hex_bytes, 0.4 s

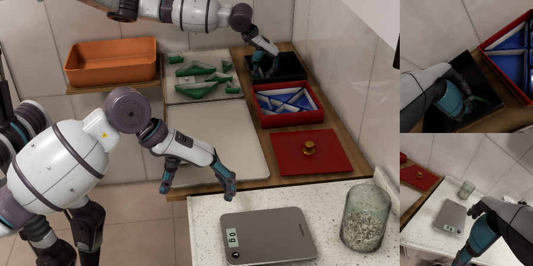R -49 661 717, 0 100 0, 99 0 -10, 119, tips 21 -14 152, 30 130 154, 6 130 154. L 202 827 1550, -14 99 2, -98 -14 -11, 17, tips 21 -39 153, 34 -76 155, 9 -76 154. Base. Camera 864, -4 58 81, 100 6 0

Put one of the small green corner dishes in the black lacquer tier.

8008008008008008000008008008008008008008008008007F682E6C1800800800DA0800800800800800800800800800800800800
